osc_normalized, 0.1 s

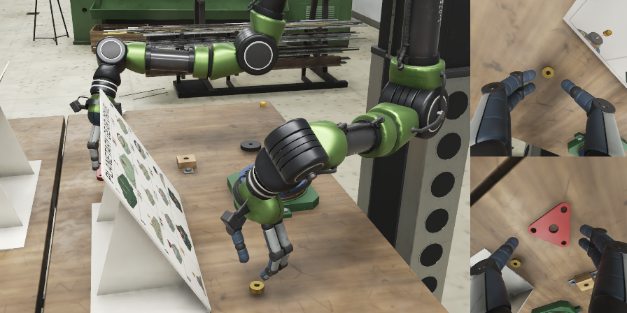R 561 -266 54, 0 0 -100, -56 -83 0, 97, tips 0 -58 146, 12 56 147, -12 56 147. L 393 293 63, 0 0 -100, 45 -89 0, 40, tips 0 29 145, 12 -28 147, -12 -28 147. Base. Camera 708 1060 622, -31 -86 -41, -94 34 0

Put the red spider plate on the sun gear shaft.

[0.002, -0.001, -0.020, 0.000, 0.000, 0.000, -0.59, 0.000, 0.000, 0.000, 0.000, 0.000, 0.000, 0.000, 0.000, 0.000, 0.000, 0.000, 0.000, 0.000, 0.000, 0.000, 0.37, 0.000, 0.000, 0.000, 0.000, 0.000, 0.000, 0.000, 0.000, 0.000, 0.000, 0.000, 0.000]
